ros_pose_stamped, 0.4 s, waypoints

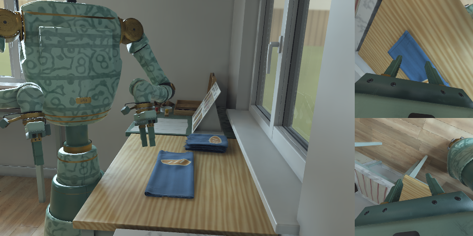R 357 -202 157, 34 0 -94, -94 0 -34, 61. L 361 181 156, 33 -1 -94, -94 0 -33, 61. Base. Camera 1331 -299 551, -82 51 -26, 52 85 4
right_pose: {position: {x: 0.3570, y: -0.2021, z: 0.1568}, orientation: {x: -0.696, y: 0.698, z: -0.119, w: 0.122}}
right_gripper: {position: 0.0609}
left_pose: {position: {x: 0.3609, y: 0.1810, z: 0.1565}, orientation: {x: -0.695, y: 0.699, z: -0.121, w: 0.117}}
left_gripper: {position: 0.0607}
base: {forward: 0.0000, left: 0.0000, turn_left: 0.000}

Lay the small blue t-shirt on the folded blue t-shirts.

right_pose: {position: {x: 0.3572, y: -0.2021, z: 0.1103}, orientation: {x: -0.696, y: 0.698, z: -0.119, w: 0.122}}
left_pose: {position: {x: 0.3609, y: 0.1818, z: 0.1100}, orientation: {x: -0.695, y: 0.698, z: -0.125, w: 0.118}}
base: {forward: 0.0000, left: 0.0000, turn_left: -0.001}
